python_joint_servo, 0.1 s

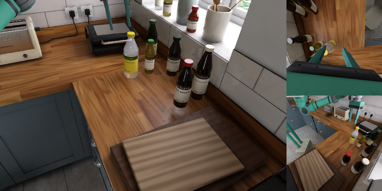R joints -13 103 72 76 78 102 83, 659 -296 1222, 1 -15 -99, -49 86 -14, 70. Camera -190 -675 1589, 73 22 -65, 31 -95 3
arm.servo_j([-0.230, 1.800, 1.250, 1.333, 1.365, 1.788, 1.445])
arm.gripper.move(0.070)

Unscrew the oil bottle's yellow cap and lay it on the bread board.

arm.servo_j([-0.136, 1.828, 1.331, 1.164, 1.390, 1.804, 1.861])
